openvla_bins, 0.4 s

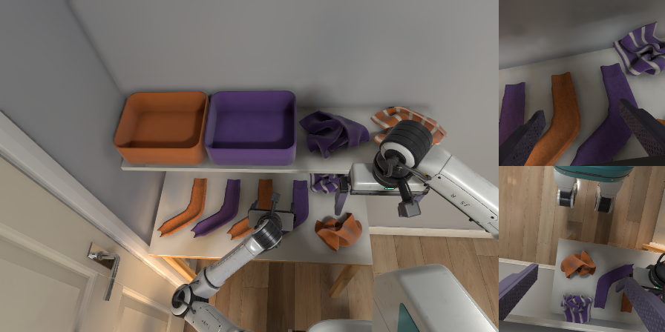R 269 97 755, 8 51 86, -99 -1 11, 128. L 84 133 1130, 14 -17 97, 99 6 -14, 109. Base. Camera 1923, -8 -51 -86

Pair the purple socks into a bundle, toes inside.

128 128 128 128 128 128 255 154 117 164 130 128 127 182 128 128 128
